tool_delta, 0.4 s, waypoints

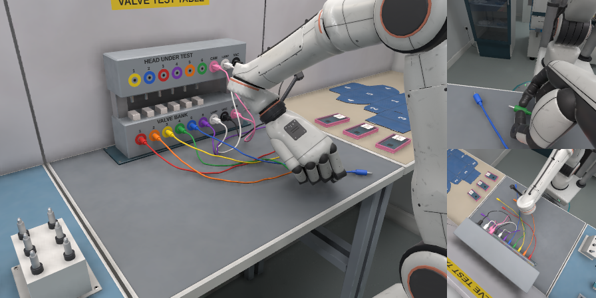R 252 440 729, 45 87 22, 44 0 -90, 0, tips 25 50 154, 26 79 156, 9 63 89, -15 60 80, -31 59 72. Base. Camera 1312, 1 45 89, 100 -1 0

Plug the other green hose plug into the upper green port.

R497470415512503463500t501504499i501496497m500501499r500501499l501500500 B500500500
